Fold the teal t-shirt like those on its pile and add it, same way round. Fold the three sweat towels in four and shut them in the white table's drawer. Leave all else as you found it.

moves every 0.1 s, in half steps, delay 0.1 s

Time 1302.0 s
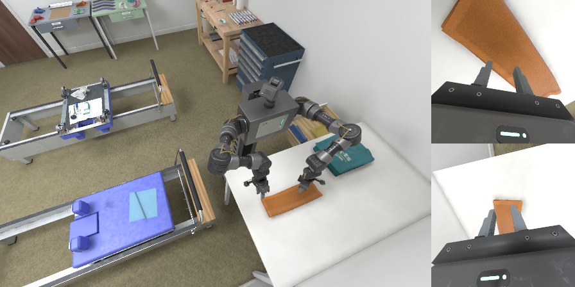C557 R561777331512593466458536583033e498689346 L636802350503599488440492420046e677704391

R490472488500496502500 L474516474506532500500
R490472488500496502500 L474518476506534500500
R488472490 L476520478506534500503
R490472490502498502500 L476520478508534500500
R490472490502496502500 L478522480508532498500
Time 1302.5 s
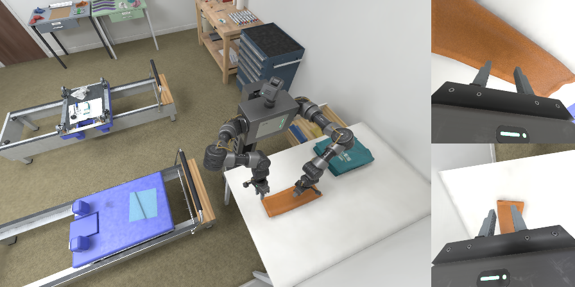C557 R558770328512593467455535582033e493686350 L630807343500600494419497442049e667708387

R490472490 L478520480506532498500
R490478494500498502500 L482518484504526500500
R494484496 L486512488502520500500
R498490498 L494508494502510500500
hold
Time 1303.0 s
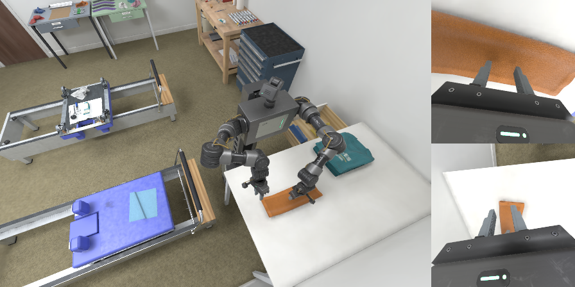C557 R556763326511594468452534581033e490684352 L625811338500600499407500464049e657712384

R500500500
hold
hold
L500504502
L500510502
L500512502
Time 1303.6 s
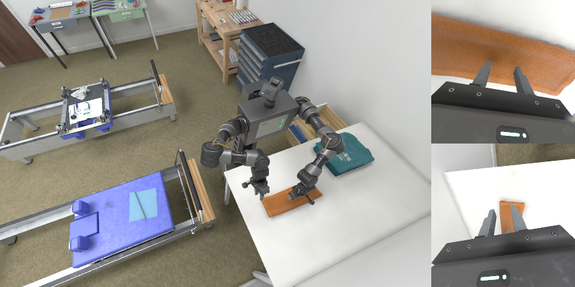C557 R556763326511594468452534581033e490683352 L624812338500600500406500465049e656713384

L502512500
L500512500
L500512502500502500500
L500512502e504516498
L500512500e504518498
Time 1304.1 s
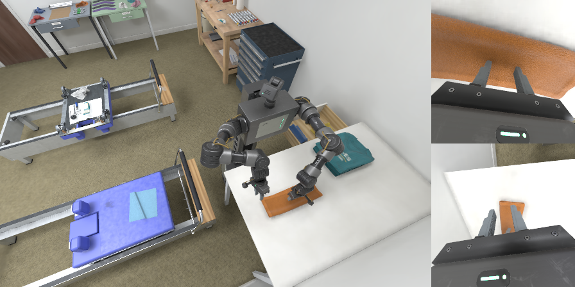C557 R556763326511594468452534581033e490683352 L624815338500600500406500465049e656715383

L500510500e502516498
L500510500e500512498
L500512500e498510498
L500510500
L500510500
